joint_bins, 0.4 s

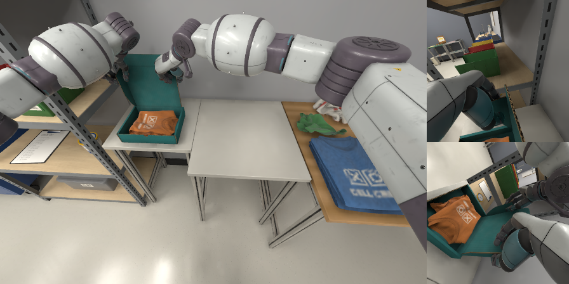R joints 118 14 -91 76 74 -42 -28, 910 179 240, 58 -5 -81, 10 100 0, 22, tips 21 37 153, 30 79 155, 6 79 155. L joints 107 41 -72 75 37 -104 124, 929 431 236, 34 4 -94, 8 -100 -1, 21, tips 21 -37 153, 30 -79 155, 5 -79 155. Torso joints 432. Base. Head 0 48. Camera 217 0 584, 67 0 -74, 0 -100 0

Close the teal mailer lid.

126 119 139 104 165 107 114 32 129 131 127 128 126 127 128 126 128 131 123 128 118 133 122 117 15 129 121 126 128 133 126 128 130 127 128 128 128 128 128 128
